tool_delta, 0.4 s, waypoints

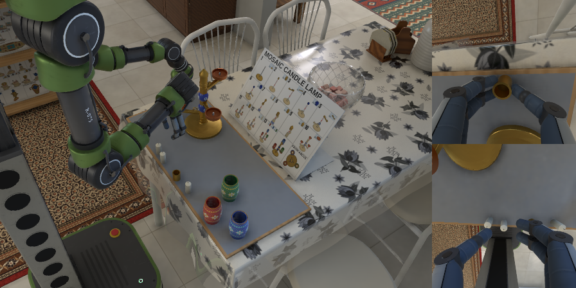R -118 976 1002, 0 100 0, 66 0 -75, 37, tips 0 -27 145, 12 27 146, -12 26 147. L -118 1088 1311, -16 98 -6, 91 18 38, 18, tips 0 18 145, 12 -18 146, -12 -17 146. Base. Camera 1892, 2 72 69, 100 -3 0

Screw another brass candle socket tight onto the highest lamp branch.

R500500500500500500499t500500500i500501500m500500500 L499493448500501503485t500487495i500510497m500509497
